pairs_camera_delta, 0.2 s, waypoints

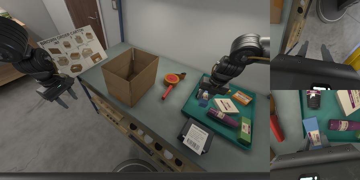R 378 42 574, 0 65 76, 91 32 -27, 34. L -297 52 475, 9 69 72, -42 69 -60, 44. Base. Head 0 49. Camera 1428, 0 -65 -76

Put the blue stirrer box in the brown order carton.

R: position x=-61 y=-88 z=-24 rotation rx=-0.2 ry=-13.9 rz=-16.6 grip=-9 | L: position x=-2 y=+1 z=+1 rotation rx=-0.1 ry=+0.1 rz=+0.0 | base forward=+0 left=+0 turn_left=-0.1 | head pan=-0.2 tilt=-0.7
